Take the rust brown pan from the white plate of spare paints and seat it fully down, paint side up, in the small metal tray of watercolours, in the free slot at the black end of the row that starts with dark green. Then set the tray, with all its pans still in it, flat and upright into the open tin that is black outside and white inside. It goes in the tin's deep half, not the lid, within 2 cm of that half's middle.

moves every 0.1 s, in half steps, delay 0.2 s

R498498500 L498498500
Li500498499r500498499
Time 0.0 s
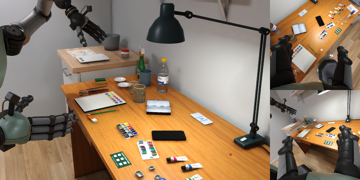C522 R442580402549506587584523451126t500425645i523574647m500574647r477574647e340606356 L452565550561574471459499409126t500576645i523426647m500426647r477426647e370543625

Li500490495r500490495
Li500486493r500486493
Li500480489r500480489
Li500485491r500485491
Li500487491r500487491
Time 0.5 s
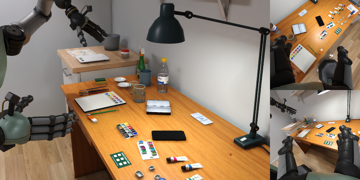C522 R442580402549506587584523451126t500425645i523574647m500574647r477574647e340606356 L452565550561574471459499409126t500576645i523418643m500426647r477418643e370543625

Li500491493r500491493
hold
hold
L502504496494500502500t500496500m500504500e500502500
L511514485486498509500t500493500m500508500e496496502
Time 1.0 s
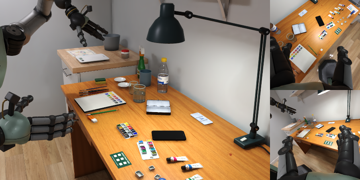C522 R442580402549506587584523451126t500425645i523574647m500574647r477574647e340606356 L452565550561574471459499409126t500576645i523398630m500426647r477398630e370543625

L523524475475496517500t500490500m500510500e524512499
L532534462465496526500t500489500m500510500e554534497
L540544452463496532500t500491500m500510500e574548496
L541550446466496536500t500492500m500510500
L537550446472496533500t500494500m500511500
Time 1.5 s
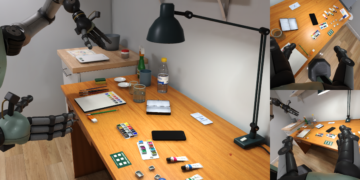C522 R442580402549506587584523451126t500425645i523574647m500574647r477574647e340606356 L457570544553575459462478410111t500566645i523398630m500437647r477398630e375546625

L532544450479496531500t500494499m500511500e612592461
L528542451485498529500t500494499m500511500e604578453
L529548443489498531500t500493499m500511500e590546450
L529556437494498534500t500492500m500512500e580524446
L531558430498498534500t500491500m500512500e579504442
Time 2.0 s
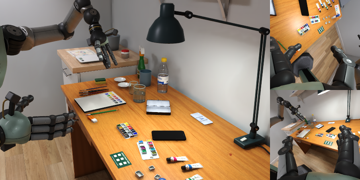C522 R443580402549506587584523451126t500425645i523574647m500574647r477574647e340605357 L468585528528576442479445419083t500555645i523398630m500454647r477398630e402565617

L529562429504500534500t500491500m500512500e575490436
L527566429512498531500t500491500m500512500e581482426
L525568429517498527500t500491500m500512500e576476418
L523570429523498523500t500491500m500506500e572470406
L523572431529496519500t500490500m500505500e569466397
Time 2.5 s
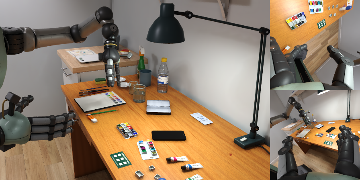C522 R442580402549506587584523451126t500425645i523574647m500574647r477574647e340606356 L476603509503583445498445417054t500544645i523398630m500472647r477398630e423566600

L525574433535496510500t500489500m500503500e563464385
L527574437538494504500t500488500e554460371
L529572439544494494500t500488500e543456362
L533568444545492486500t500495498m500509497e529452356
L536564450543492478500t500499500m500501500e515456357
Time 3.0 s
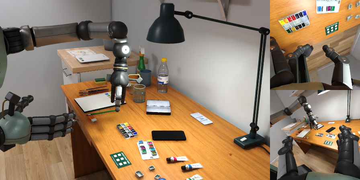C522 R442580402549506587584523451126t500425645i523574647m500574647r477574647e340606356 L483624491493596472508473404033t500529645i523398630m500479647r477398630e441556571

L538556456541492470500t500498500e503468360
L540546462536492464500t500494499m500505498e494482366
L540540464532492460500t500500501m500498500e486494371
L541530468528494459500t500498500e480506381
L539524468524496457500e479526395
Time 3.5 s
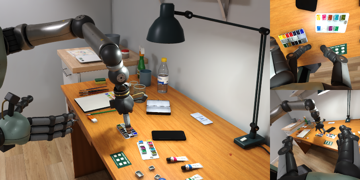C522 R442580402548506587584523451126t500425645i523574647m500574647r477574647e340606356 L496639479519598511513509401022t500523644i523398630m500484645r477398630e444546533

L531518475518496463500e482538419
L519512485511498475500e490536450
L508506496505500488500
hold
L496502502
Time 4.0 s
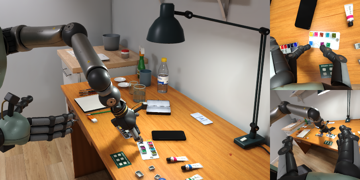C522 R442580402549506587584523451126t500425645i523574647m500574647r477574647e340606356 L505643472546584529521521405025t500523645i523398630m500480646r477398630e439550510

hold
hold
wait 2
L496498504
hold
hold
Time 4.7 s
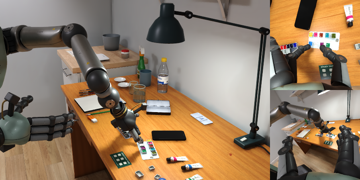C522 R442580402549506587584523451126t500425645i523574647m500574647r477574647e340606356 L505643472547583529521521405025t500523645i523398630m500480646r477398630e439551509

L510500508
L525502511500502500500
L539506516498506502500
L549508520498508502500
L553512522498506502500
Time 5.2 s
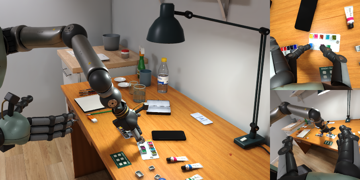C522 R442580402549506587584523451126t500425645i523574647m500574647r477574647e340606356 L508644473547583529521521405025t500523645i523398630m500480646r477398630e439552509

L549514520500506502500e500538496
L533514514500506500500e502538500
L514514509e502532502
L504506506e500520498
Le498506494
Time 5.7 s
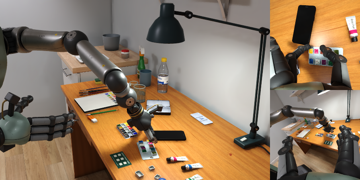C522 R442580402549506587584523451126t500425645i523574647m500574647r477574647e340606356 L520648478547585525514521403025t500523645i523398630m500480646r477398630e440559510

hold
hold
L498506500
L498512500
L498512500
